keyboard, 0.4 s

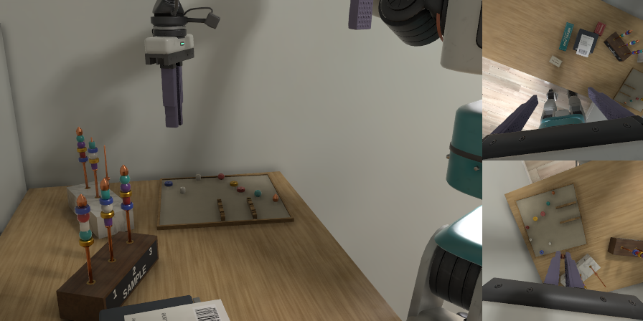R -135 227 926, 0 100 0, -27 0 -96, 12. L 162 13 422, 0 100 0, -66 0 75, 128. Base. Camera 416, 0 32 95, 100 0 0

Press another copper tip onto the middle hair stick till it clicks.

R> a66 r29 s28 e10 x12
